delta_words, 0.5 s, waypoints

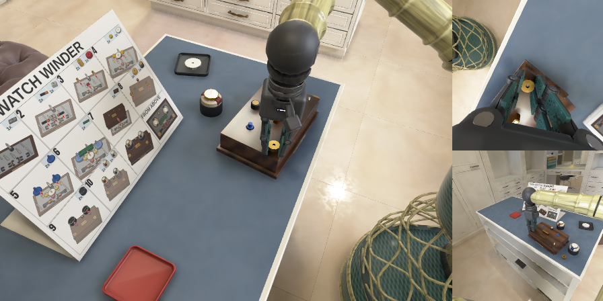R 118 567 513, 0 100 0, -99 0 17, 22. Base. Camera 653, 2 76 65, 100 -3 0

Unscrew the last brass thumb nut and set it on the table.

R away 1 ccw 59 tipleft 1 close 13 B499500500
